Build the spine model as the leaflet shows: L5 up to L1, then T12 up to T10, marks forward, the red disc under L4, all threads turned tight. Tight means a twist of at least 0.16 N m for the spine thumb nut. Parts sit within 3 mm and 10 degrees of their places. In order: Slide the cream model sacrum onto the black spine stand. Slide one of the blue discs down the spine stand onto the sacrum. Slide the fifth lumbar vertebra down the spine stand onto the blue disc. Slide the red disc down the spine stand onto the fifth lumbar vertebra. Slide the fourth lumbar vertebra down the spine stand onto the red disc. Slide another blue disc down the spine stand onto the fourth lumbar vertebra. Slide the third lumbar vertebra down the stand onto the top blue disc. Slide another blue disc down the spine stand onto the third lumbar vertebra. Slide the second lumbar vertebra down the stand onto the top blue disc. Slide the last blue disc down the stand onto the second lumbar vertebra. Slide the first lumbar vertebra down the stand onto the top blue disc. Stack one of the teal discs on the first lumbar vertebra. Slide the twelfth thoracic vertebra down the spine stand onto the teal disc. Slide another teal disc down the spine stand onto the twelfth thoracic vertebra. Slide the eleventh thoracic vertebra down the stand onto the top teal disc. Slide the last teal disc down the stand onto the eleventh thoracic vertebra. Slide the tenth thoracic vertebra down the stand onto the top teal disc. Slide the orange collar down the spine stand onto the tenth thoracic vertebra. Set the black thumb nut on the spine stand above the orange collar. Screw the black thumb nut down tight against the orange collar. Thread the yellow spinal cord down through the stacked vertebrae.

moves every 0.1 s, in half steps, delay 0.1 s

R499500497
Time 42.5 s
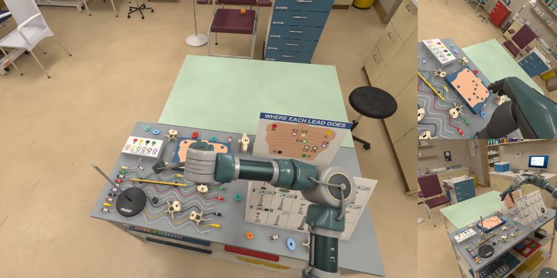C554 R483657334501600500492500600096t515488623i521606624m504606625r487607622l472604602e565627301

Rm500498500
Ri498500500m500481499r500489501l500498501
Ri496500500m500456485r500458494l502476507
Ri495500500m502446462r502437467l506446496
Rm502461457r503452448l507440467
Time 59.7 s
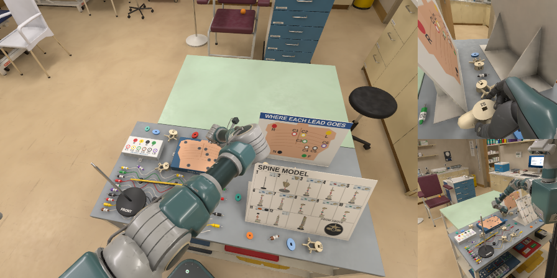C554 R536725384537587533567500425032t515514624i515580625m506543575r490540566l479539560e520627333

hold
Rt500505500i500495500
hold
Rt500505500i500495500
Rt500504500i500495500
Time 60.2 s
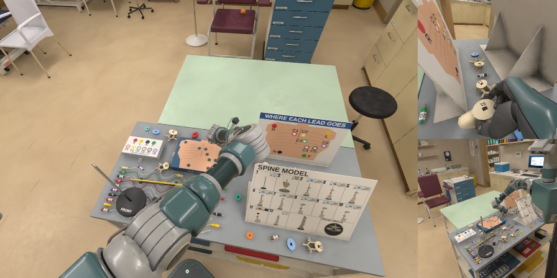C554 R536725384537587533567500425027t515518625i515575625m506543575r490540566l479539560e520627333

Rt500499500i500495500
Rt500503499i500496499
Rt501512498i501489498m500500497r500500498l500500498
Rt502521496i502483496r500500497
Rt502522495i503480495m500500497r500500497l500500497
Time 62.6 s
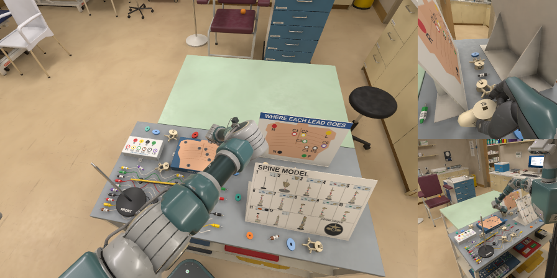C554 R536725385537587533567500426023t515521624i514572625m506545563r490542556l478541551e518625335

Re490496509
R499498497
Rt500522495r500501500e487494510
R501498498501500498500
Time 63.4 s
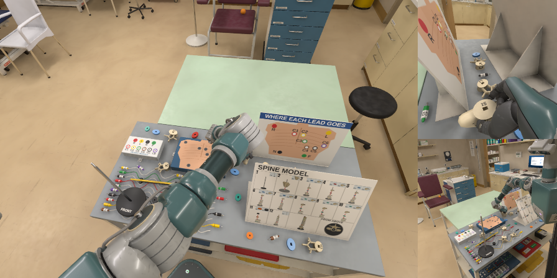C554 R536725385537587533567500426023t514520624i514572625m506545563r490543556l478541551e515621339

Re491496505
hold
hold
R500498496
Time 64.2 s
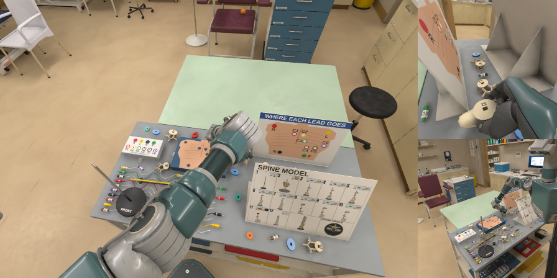C554 R536724385537587533567500426023t514520624i514572625m506545563r490543556l478541551e514620339

R495454491502504501500
R489442485501512503500
R479430477502522505500
R468420468504532506500
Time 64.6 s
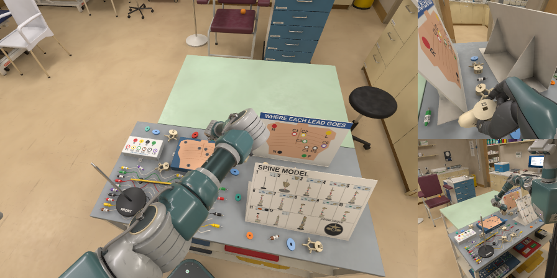C554 R534716383538587532564501423023t514520624i514572625m506545563r490543556l478541551e519615337

R457414457508540507500
R446410446510550508500
R440410439511560509500
R433410436512566507500
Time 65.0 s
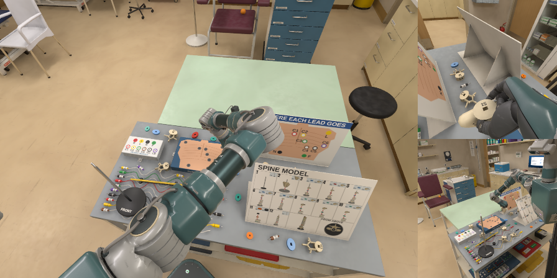C554 R526699375541587526541508409023t514520624i514572625m506545563r490543556l478541551e526607331

R430412433512568507500
R427416430513568505500
R423424428511570504500
R420436427507570505500
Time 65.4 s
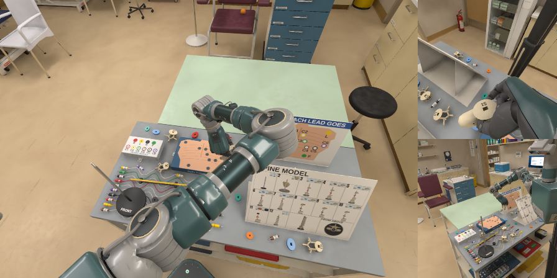C554 R513682362546587514496518402023t514520624i514572625m506545563r490543556l478541551e533602324

R415448427502570505500e519498475
R411458427497568507500
R409464427494564509500
R410464429492556510500
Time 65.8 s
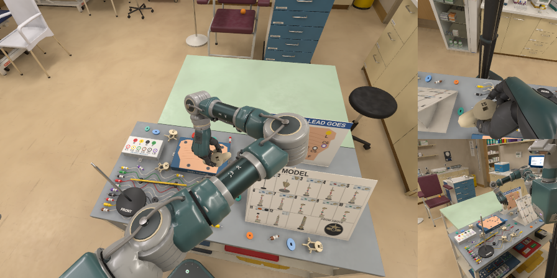C554 R496670346546589495451520415023t514520624i514572625m506545563r490543556l478541551e537601318

R412456434491548511500
R416442440488536513500e510504485
R421428445488526513500
R424412452489516511500
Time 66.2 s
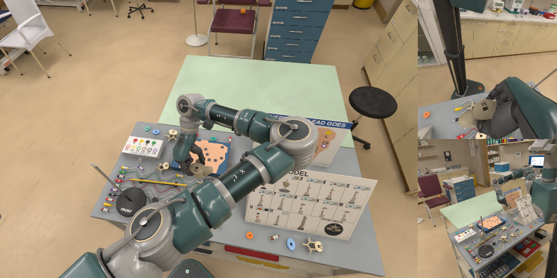C554 R478661332535591476425512435023t514520624i514572625m506545563r490543556l478541551e540600314

R428402458489508511500
R429398463490502509500
R427402466490500509500
R421414472491500507500
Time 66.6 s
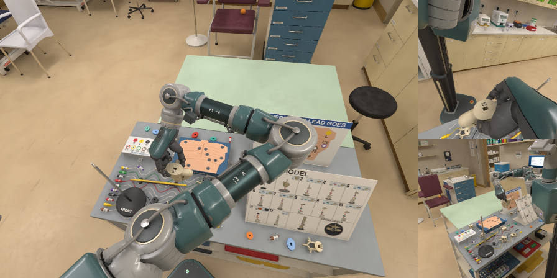C554 R464643323527591468420502440023t514520624i514572625m506545563r490543556l478541551e538601317

R411428481491500505500
R400444492493502501500
R392458502494502500500
R382476511494504498500
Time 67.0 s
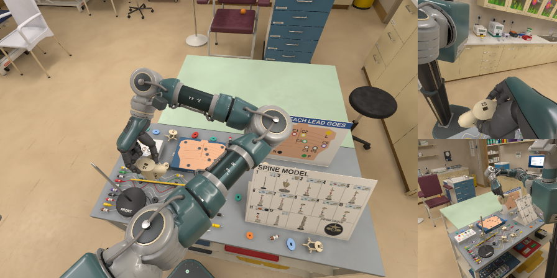C554 R446627320524590463420497440023t514520624i514572625m506545563r490543556l478541551e526605331

R374488518497504497500e385516577
R371494521498504495500e381508566
R375496521
R384498520499504497500
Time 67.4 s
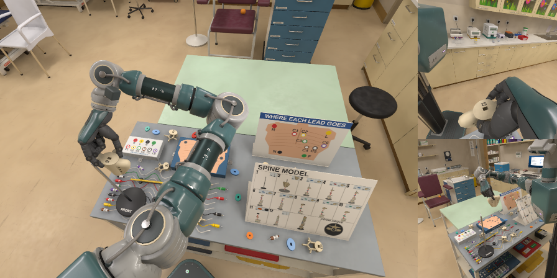C554 R421624323526588460418497442023t514520624i514572625m506545563r490543556l478541551e502609347

R398500517499504497500
R417500514
R435500511501502498500
R454500507
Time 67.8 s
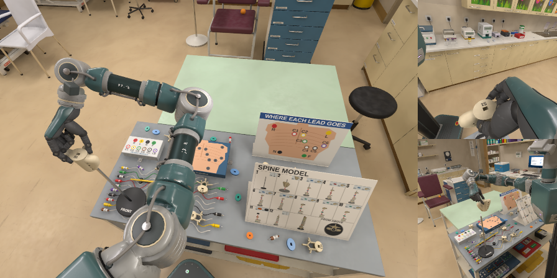C554 R399624327527587458417499444023t514520624i514572625m506545563r490543556l478541551e480609353

R471500503501502498500
R487500501
hold
hold
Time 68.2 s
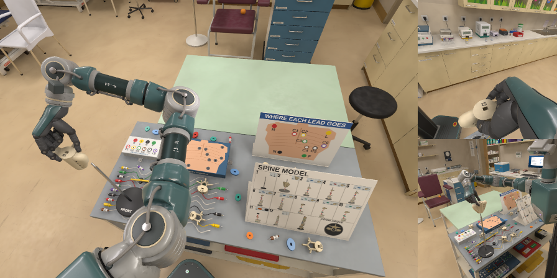C554 R392624329528586458417500445023t514520624i514572625m506545563r490543556l478541551e473609354

R501498496
hold
hold
R504500500
R509502506502498501500
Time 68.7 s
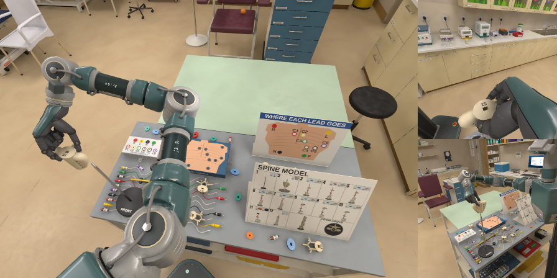C554 R392624329528586458417500445023t514520624i514572625m506545563r490543556l478541551e473609354

R516506515502496501500
R520510521500494500500
R517510516
R510508508
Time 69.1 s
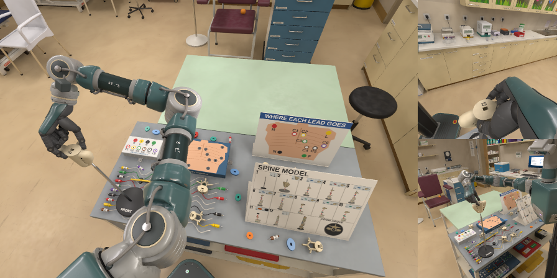C554 R395625332529587459418500443023t514520624i514572625m506545563r490543556l478541551e475610354

R504504500502498501500
hold
R500498496
hold
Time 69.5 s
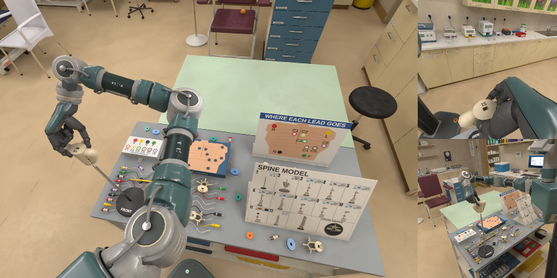C554 R396627334529587460419500441023t514520624i514572625m506545563r490543556l478541551e475610354

hold
R501502498
R501506498
R501510496
R500510496
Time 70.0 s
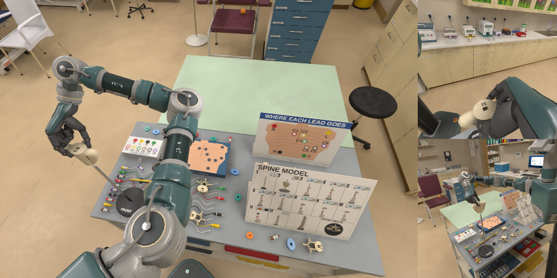C554 R396627334529587460419500441023t514520624i514572625m506545563r490543556l478541551e476610354

R500510496
R500510496
R500508496
hold
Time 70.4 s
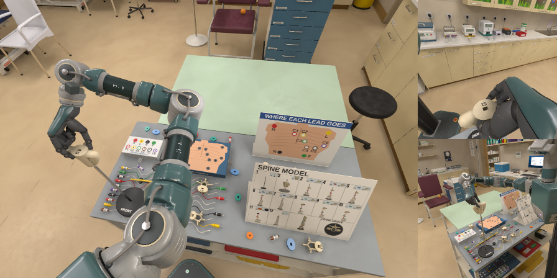C554 R396630334529587460419500441023t514520624i514572625m506545563r490543556l478541551e476611354

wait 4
R501498496
hold
hold
hold
R500504496
R500514496
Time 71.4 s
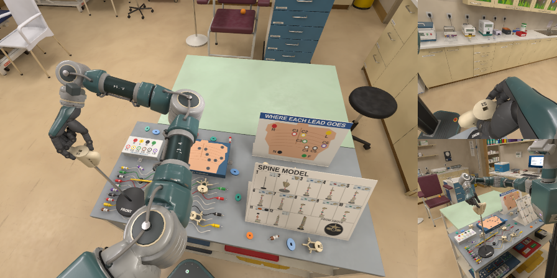C554 R396630334529587460419500441023t514520624i514572625m506545563r490543556l478541551e476612354

R500528496
R500542496
R499562497t502523494i503480495
R499582497
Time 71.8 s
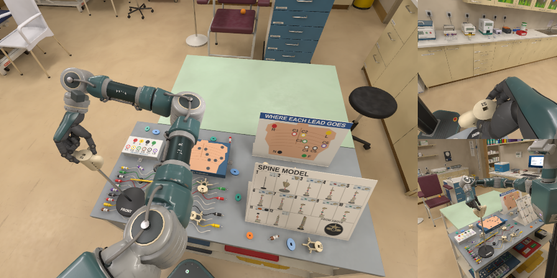C554 R396637334529587460419500441023t514520624i514572625m506545563r490543556l478541551e477613353

R499604497
R499618497500502500500
R499624497
R499624497
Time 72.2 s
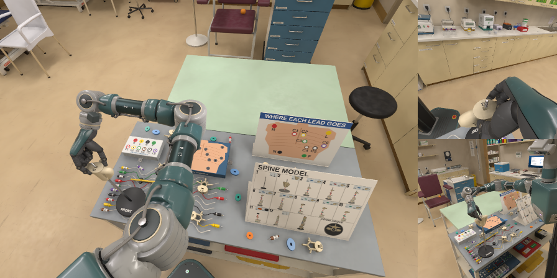C554 R396659334529587459419500442023t514521624i514572625m506545563r490543556l478541551e479621353

R499624497
R499624497
R499624497
R499624497
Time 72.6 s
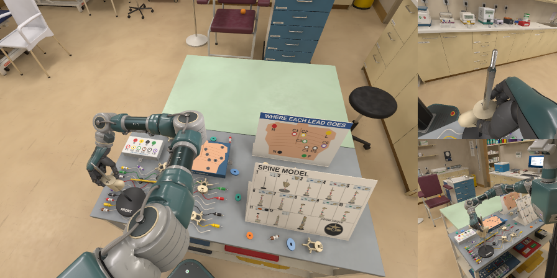C554 R396685334529586459419500442023t515521624i514572625m506545563r490543556l478541551e477630351

R499624497
R499620497
R499606497
R499586497
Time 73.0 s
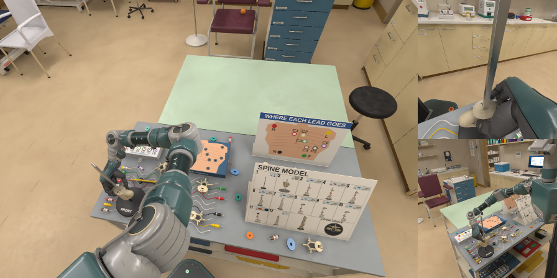C554 R396710334529586459419500441023t515521624i514572625m506545563r490543556l478541551e473640348

R499554497
R499528497
R499508497
R499502497
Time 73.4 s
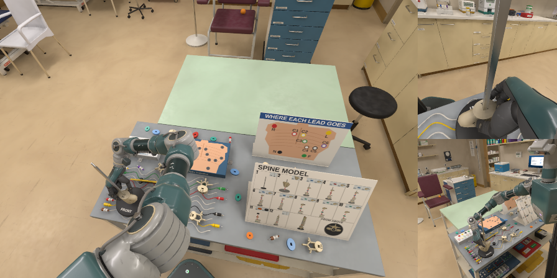C554 R396721334529587459419500441023t515521624i514572625m506545563r490543556l478541551e469646345

hold
R499498497
Rt500517496i503484496
Rt500506499i501495499
Rt500499500i500501500
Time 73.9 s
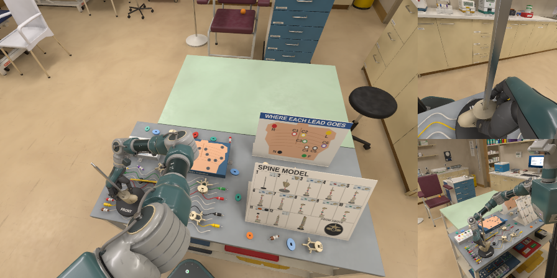C554 R396721334529587460419500441023t515520624i515572625m506545563r490543556l478541551e469646345

R501496496t500499500i499501500
Rt500499500i499502500
Rt500499500i500502500
Rt500495500i500505500m500499502r500499501l500499501
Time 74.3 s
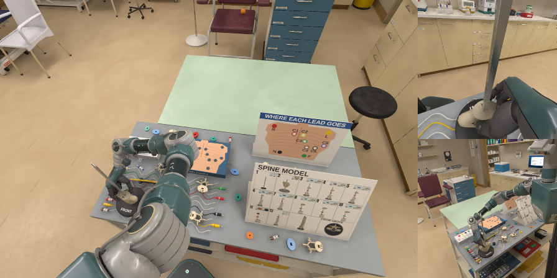C554 R396720334529587460419500441027t515518624i514575625m506545563r490543556l478541551e469646345

Rm500499505r500498504l501498503
Rt500497500i500503500m500500506l500498505
Ri501501500m500500506r500499507
Rm500500505l500500502
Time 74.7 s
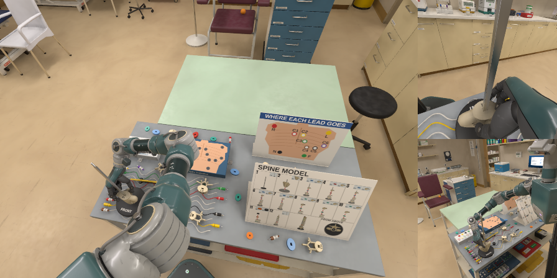C554 R396720334529587460419500441033t515514624i514579625m506545568r490541560l478539555e469646345

Rm500499505r500500504l501500502
R499498497
R499492497r500500501l500500502
R499482497l500500502
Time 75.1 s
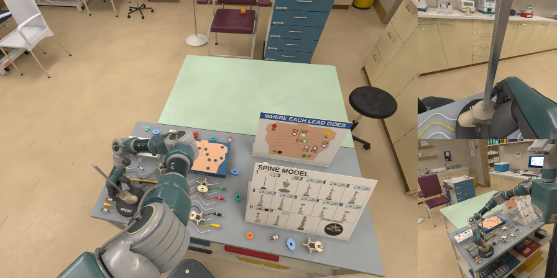C554 R396720334529587460419500442033t515514624i515579625m506544574r490541565l479539558e469646345

R497472503
R491466511
R481460525
R473458534
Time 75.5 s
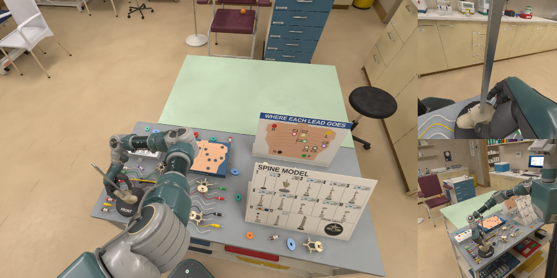C554 R395715336529587460419500442033t515514624i515579625m506544574r490540566l479539559e469644346

R469464539
R469472539
R475480531
R484486519
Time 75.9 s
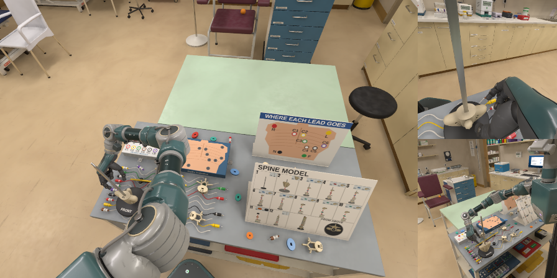C554 R388708344529587460419500442033t515514624i515579625m506544574r490540566l479539559e462641347

hold
R498496499
hold
hold
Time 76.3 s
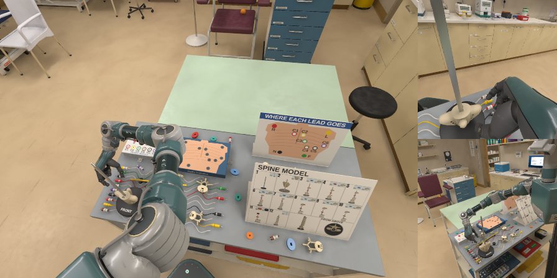C554 R387707346529587460419500442033t515514624i515579625m506544574r490540566l479539559e459641347

Ri500501500
Rt500494501i500508501
Rt500485501i500517501
Rt500479499i500521499
Rt500481497i500516497
hold
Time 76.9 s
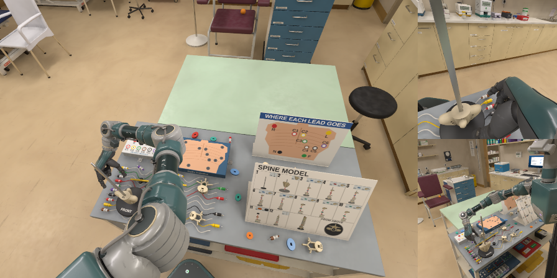C554 R387707346529587460419500442056t515499625i515597626m506544574r490540566l479539559e459641347

hold
hold
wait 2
R501490498t500504501i500499500
R501476498t500513502i500494501
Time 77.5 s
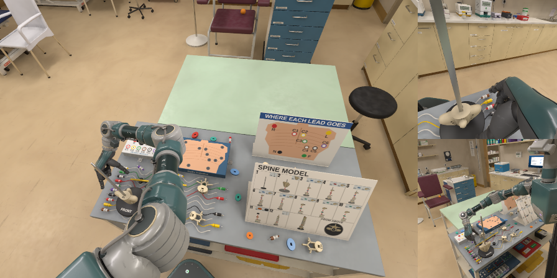C554 R387707346529587460419500442070t515488623i515602625m506544574r490540566l479539559e459641347

R501456498t501516500i500490500
R501438496t500514495
R501416496t500506497i500496497
R501400496t500503497i500498496
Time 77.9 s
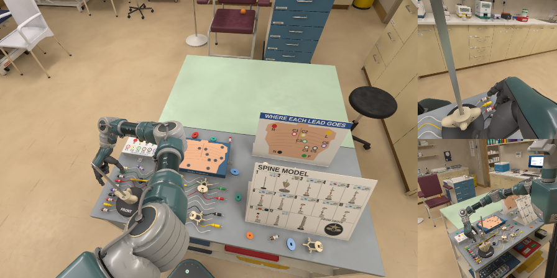C554 R387699346529587460419500442047t515504623i515590626m506544574r490540566l479539559e461637349

R499386497t500507498i500495501m500500499
R500380496t500501498i500500499m500500501
R501378496t500502499i500498500m500500501
R501380496t500505499i500493498m500500498r500500498l500500498
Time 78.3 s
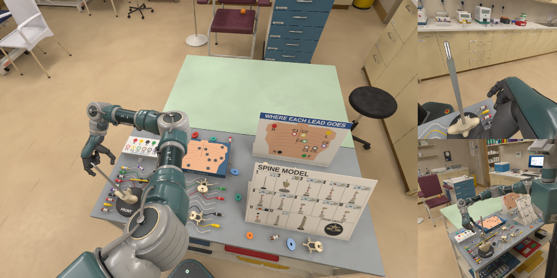C554 R387677346529587460419500442040t515510619i515586625m506544574r490540566l479539559e465629352

R501384496t500498500i500500497m500500499r500500501l500500501
R501394496t500499500i500501500r500500501l500500501
R501410496t500503500i500498501m500500499r500500499l500501499
R501428496t499498500i500501497m500500501r499500500l501500500e494468504
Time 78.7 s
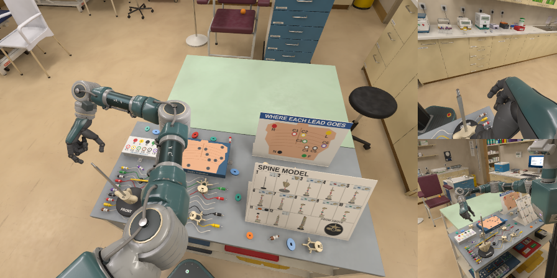C554 R387654346529587460419500442039t515510619i515585622m506544573r490540566l479539560e466620353

R500448496e495476502
R501466496r500500501l500500501e497484501
R500482496
Rt501499500
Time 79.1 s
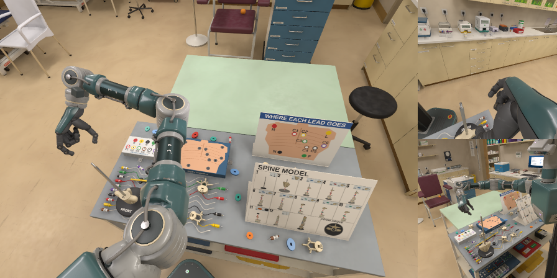C554 R387643346529587460419500442041t514508619i515585619m506543574r490540566l479539560e466615354

hold
hold
B501501499
B503505496
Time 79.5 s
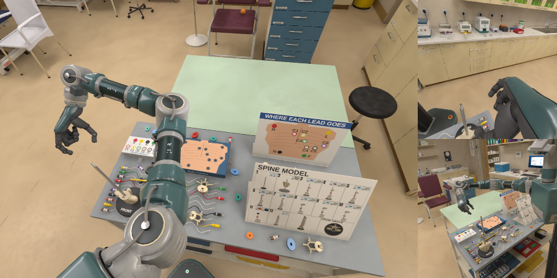C554 R387642346529587460419500442042t515507619i515586619m506544574r490540566l478539560e466614354

B506510491
B510516486
B515522481
B519527476
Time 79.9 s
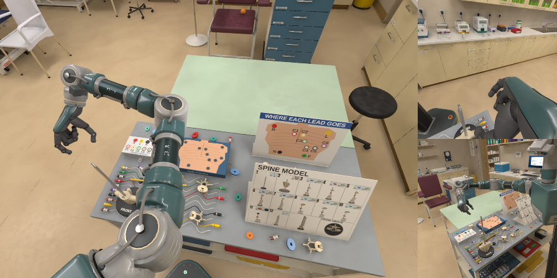C554 R386642347528587459417500444042t515507619i515586619m506544574r490540566l478539560e464614352

B522532472
B524536468
B528541464
B531544460
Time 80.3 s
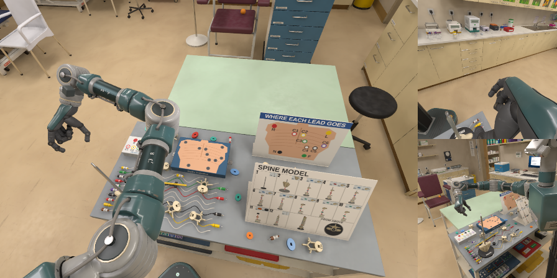C554 R379642348524587457413500451042t515507619i515586619m506544574r490540566l478539560e459614348

B534548456
B536551453
B539555451
B541557449
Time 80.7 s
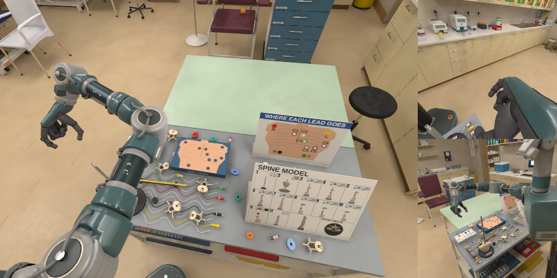C554 R371642352518587454407500463042t515507619i515586619m506544574r490540566l478539560e450614341

B543560446
B544561444
B545562443
B545563443
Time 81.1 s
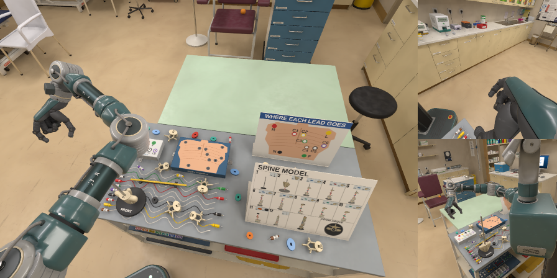C554 R361642357511587452403500478042t515507619i515586619m506544574r490540566l478539560e438614335

B545564442
B545563442
B545562443
B545562444
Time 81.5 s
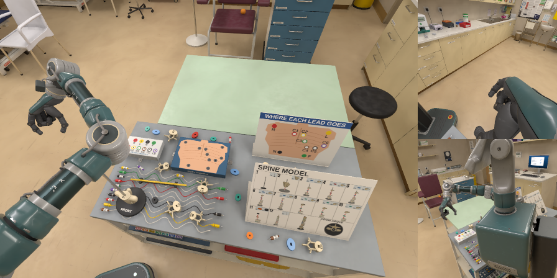C554 R352642364503587450400500494042t515507619i515586619m506544574r490540566l478539560e425614329

B543561446
B542558447
B540556450
B538553452
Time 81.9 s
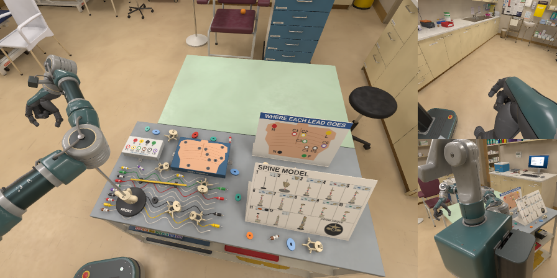C554 R345642372495587450400500509042t515507619i515586619m506544574r490540566l478539560e411614327

B535550455
B532546458
B529543461
B526539465
